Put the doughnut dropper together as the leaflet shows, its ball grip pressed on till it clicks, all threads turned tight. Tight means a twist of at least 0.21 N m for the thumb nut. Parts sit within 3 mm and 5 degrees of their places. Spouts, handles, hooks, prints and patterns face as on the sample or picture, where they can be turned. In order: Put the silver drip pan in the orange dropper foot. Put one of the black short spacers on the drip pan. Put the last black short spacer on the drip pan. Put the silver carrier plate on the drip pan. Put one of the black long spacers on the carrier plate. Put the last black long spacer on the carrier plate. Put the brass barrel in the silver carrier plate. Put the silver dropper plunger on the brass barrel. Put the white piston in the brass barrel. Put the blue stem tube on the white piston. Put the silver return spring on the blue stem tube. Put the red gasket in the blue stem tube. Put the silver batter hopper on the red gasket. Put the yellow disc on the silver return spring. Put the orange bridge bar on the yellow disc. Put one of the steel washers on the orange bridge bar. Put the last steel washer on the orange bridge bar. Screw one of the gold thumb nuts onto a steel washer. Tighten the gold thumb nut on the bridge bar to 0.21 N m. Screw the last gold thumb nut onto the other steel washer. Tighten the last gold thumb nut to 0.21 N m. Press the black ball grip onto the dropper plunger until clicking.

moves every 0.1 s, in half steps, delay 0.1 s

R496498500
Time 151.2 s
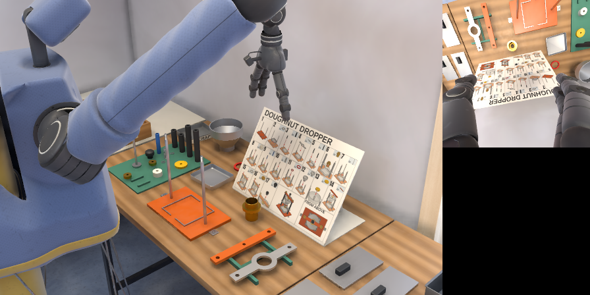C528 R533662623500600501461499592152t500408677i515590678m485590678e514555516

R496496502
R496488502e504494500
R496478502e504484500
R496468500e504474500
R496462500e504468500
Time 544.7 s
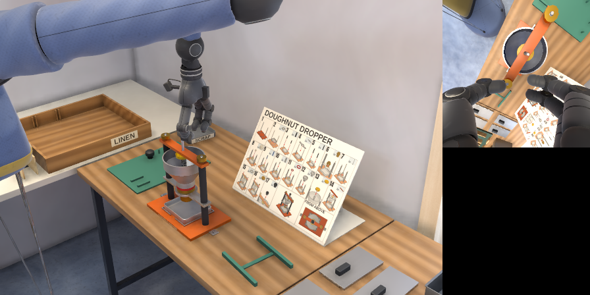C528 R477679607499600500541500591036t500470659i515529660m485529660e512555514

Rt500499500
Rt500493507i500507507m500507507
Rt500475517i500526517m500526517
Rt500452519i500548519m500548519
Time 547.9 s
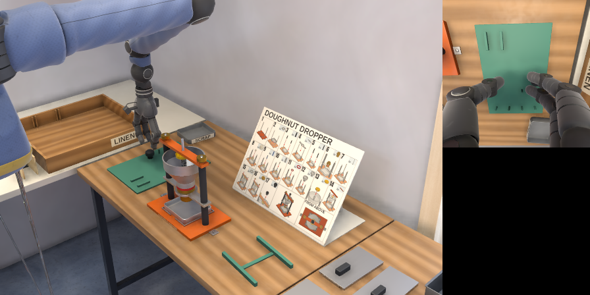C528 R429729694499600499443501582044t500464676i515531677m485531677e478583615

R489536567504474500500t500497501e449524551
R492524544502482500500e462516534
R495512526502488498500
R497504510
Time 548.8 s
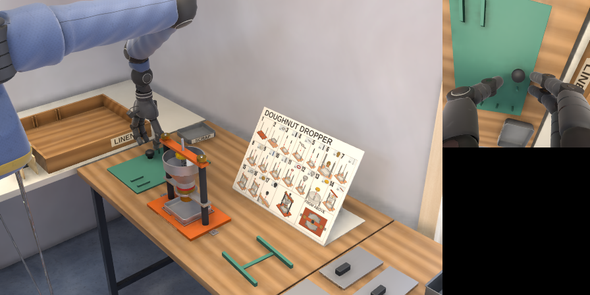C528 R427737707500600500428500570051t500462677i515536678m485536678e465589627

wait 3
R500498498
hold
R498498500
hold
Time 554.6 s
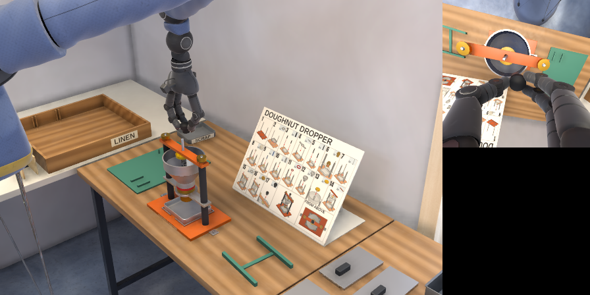C528 R470681629500600501428499570023t500477676i515523678m485522678e506542542

R507486476e502496470
R501494490
hold
hold
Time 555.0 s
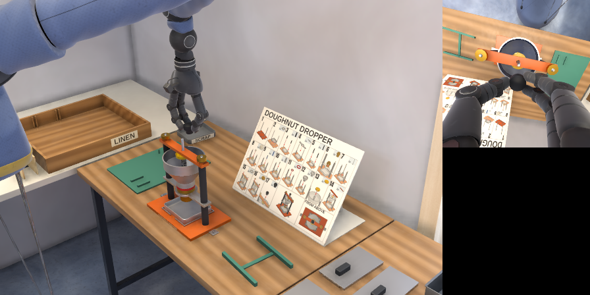C528 R472678623500600501428500570023t500477676i515523678m485522678e507540535

R496496500
hold
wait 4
R496498502t500532485i500472488
hold
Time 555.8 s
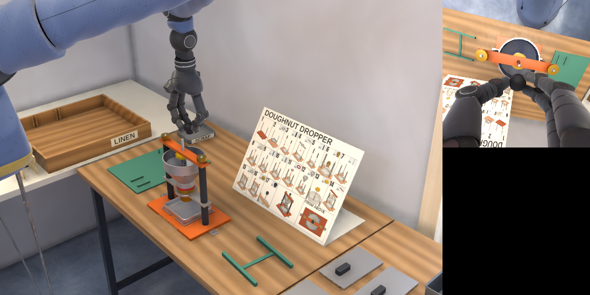C528 R472678623500600500428500570023t500477676i515523678m485522678e507540535

hold
R496496500
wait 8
R492498494
R483500487500500502500
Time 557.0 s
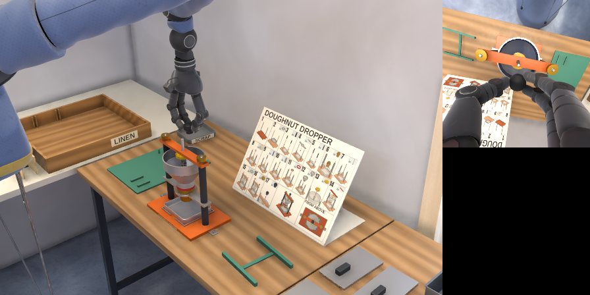C528 R472678623500600500428500570023t500477676i515523678m485522678e507540535

R475500479502500502500
R473502475502500502500
R477504481502500502500
R486508491
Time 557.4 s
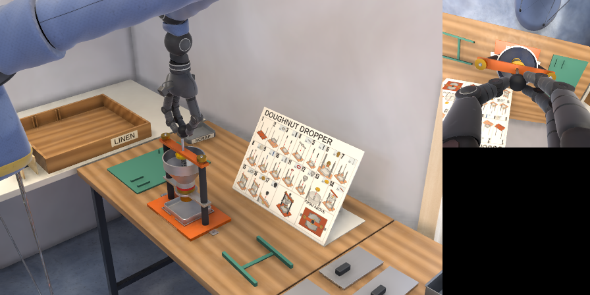C528 R467679618499600501428498570023t500477676i515523678m485522678e508542532

R494510496
R496510500
R496508500
R496508500
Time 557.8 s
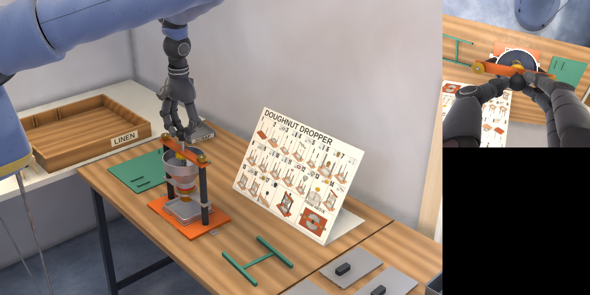C528 R467681618498600502428498570023t500477676i515523678m485522678e508544531

R498508500e502506500
R498506500e502504498
R498502500e502506496
R496500500e502506496
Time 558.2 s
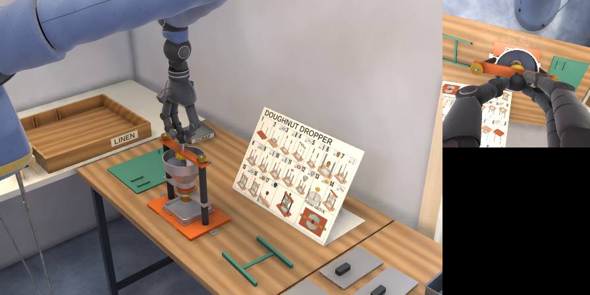C528 R467683618498600502428498570023t500477676i515523678m485522678e509544532

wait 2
R496504500
R496510500
R498516500
R498522500
R498526498t500533484i500474489
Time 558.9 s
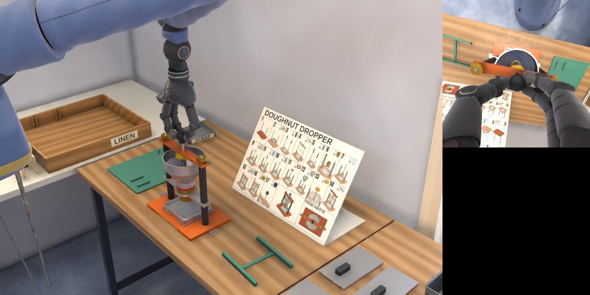C528 R467684618499600502428498570023t500477676i515523678m485522678e509545532

R496528498
R496530498
hold
hold
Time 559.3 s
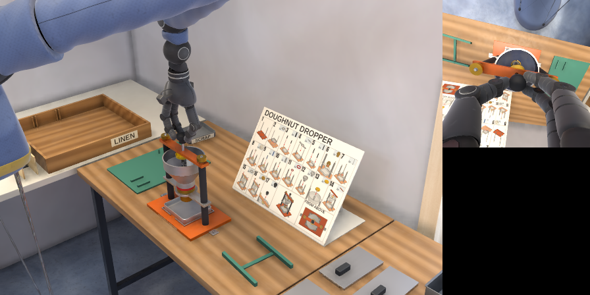C528 R467684618499600502428498570023t500477675i515523677m485522677e509546532

R496522498
R496516498
R496508498
R496500498
R496494496
R496490496e498492496
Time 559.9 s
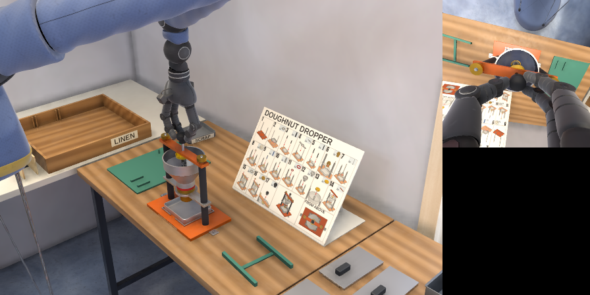C528 R467684618498600502428497570023t500477675i515523677m485522677e509546532

R494490498
R494490500
hold
hold
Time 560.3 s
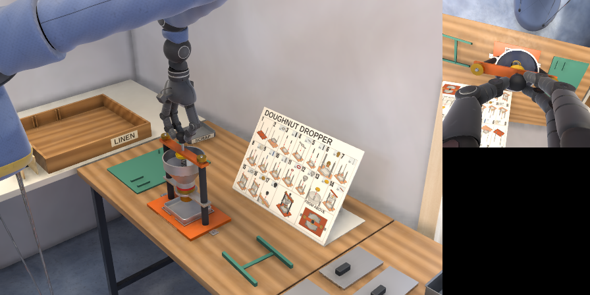C528 R467683618498600502428498570023t500477675i515523677m485522678e508544532

R496496500
R496498500
R496500500
R498502500
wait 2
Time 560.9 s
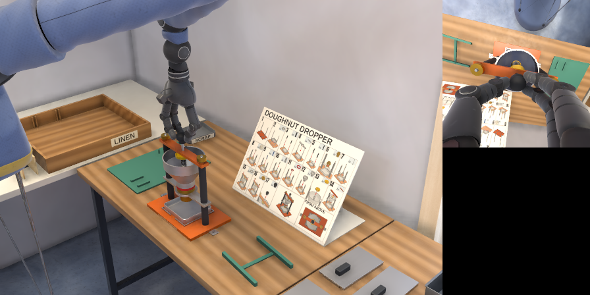C528 R467684618498600502428498570023t500477675i515523677m485522678e509545532

hold
Rt500517493i500486495m500486495
Rt500499500i500499500m500499500
Rt500499500i500501500m500501500
Rt500498500i500503500m500503500
R496500500t500498500i500504500m500504500
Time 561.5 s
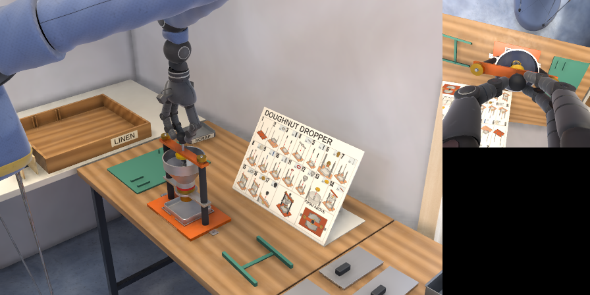C528 R467683618498600502428498570027t500474676i515524678m485523678e509545532

Rt500492500i500508500m500509500
Rt500481500i500518500m500519500
Rt500481501i500518500m500519500
Ri500513500m500513500
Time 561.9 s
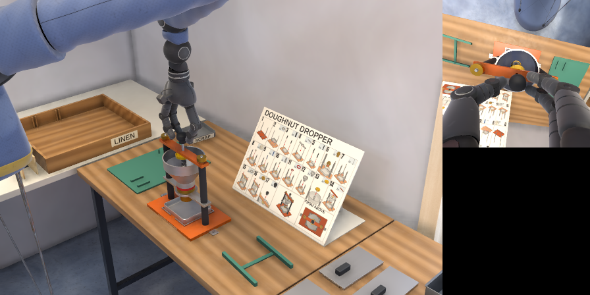C528 R467684618498600502428498570044t500467676i515533678m485533678e509545532

hold
hold
hold
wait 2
R496492500
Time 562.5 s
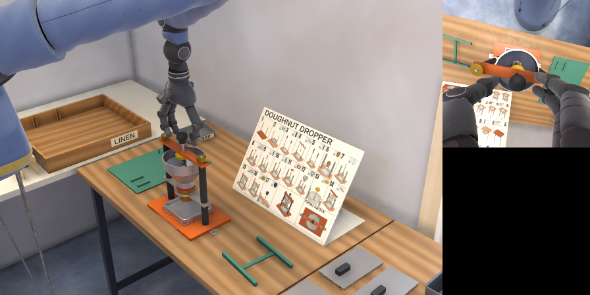C528 R467684618498600502428498570069t500453677i515545678m485545678e509545532

R496484498
R496468498
R492448496
R479434487e491464472
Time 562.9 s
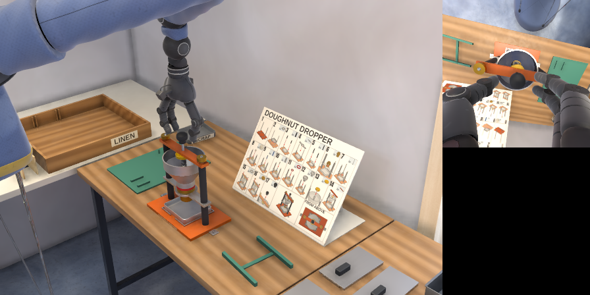C528 R467679617498600502428498570069t500453677i515545678m485545678e508543531

R463430476e488458471
R454436468e488462471
R452448468e491472472
R461462474e493482478
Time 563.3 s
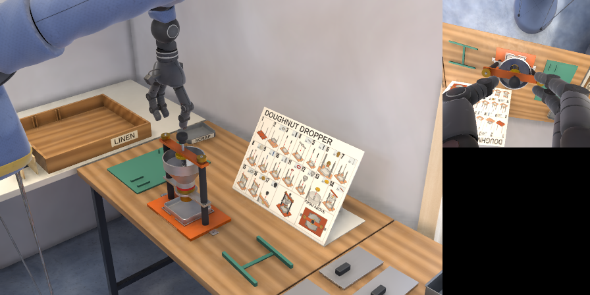C528 R459666612499600502428498570069t500453677i515545678m485545678e506534525

R473476481
R486486491
hold
hold
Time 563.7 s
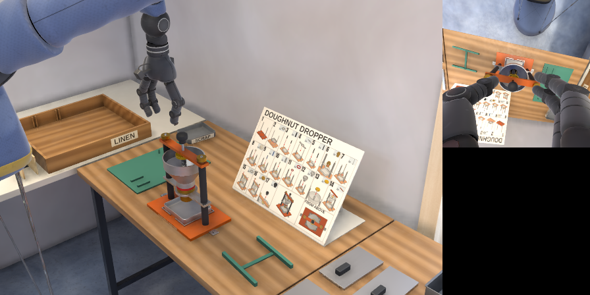C528 R455661609499600502428497570069t500453677i515545678m485545678e504531523

R494498500
hold
hold
hold
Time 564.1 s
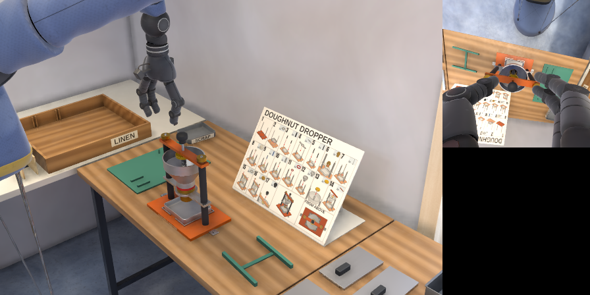C528 R454661609498600502428497570069t500453677i515545678m485545678e504531523

hold
hold
hold
hold
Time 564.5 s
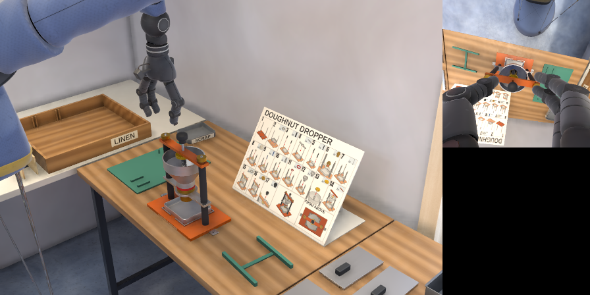C528 R454661609498600502428497570069t500453677i515545678m485545678e504531523

hold
hold
hold
hold
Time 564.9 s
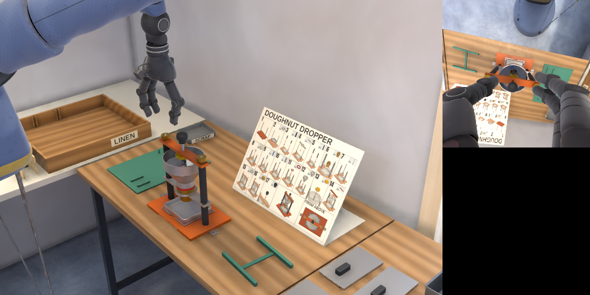C528 R454661609498600502428497570069t500453677i515545678m485545678e504531523

done
